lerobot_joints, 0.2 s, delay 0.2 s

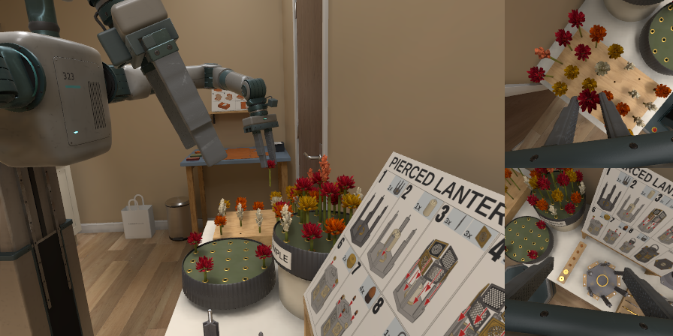R joints 103 79 -83 125 -85 84 -158, 515 -390 418, 34 16 -93, 43 -90 0, 128. L joints 99 54 -108 114 85 -67 20, 587 269 245, 16 -13 -98, -65 -76 -1, 38. Torso joints 842. Base. Camera 613 -779 475, -8 97 -23, 100 7 -5
{"right_j1.pos": 102.8, "right_j2.pos": 78.5, "right_j3.pos": -83.0, "right_j4.pos": 125.1, "right_j5.pos": -85.0, "right_j6.pos": 83.7, "right_j7.pos": -157.9, "right_grip.pos": 100, "left_j1.pos": 98.7, "left_j2.pos": 54.3, "left_j3.pos": -107.9, "left_j4.pos": 114.2, "left_j5.pos": 85.5, "left_j6.pos": -66.6, "left_j7.pos": 20.0, "left_grip.pos": 29, "t1.pos": 842.4, "forward.pos": 0.0, "left.pos": 0.0, "turn_left.pos": 0.0}

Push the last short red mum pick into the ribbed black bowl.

{"right_j1.pos": 103.0, "right_j2.pos": 78.5, "right_j3.pos": -82.9, "right_j4.pos": 125.0, "right_j5.pos": -84.9, "right_j6.pos": 83.9, "right_j7.pos": -157.9, "right_grip.pos": 100, "left_j1.pos": 97.8, "left_j2.pos": 44.0, "left_j3.pos": -107.1, "left_j4.pos": 120.1, "left_j5.pos": 81.3, "left_j6.pos": -67.5, "left_j7.pos": 37.1, "left_grip.pos": 25, "t1.pos": 840.6, "forward.pos": 0.1, "left.pos": 0.1, "turn_left.pos": 0.0}
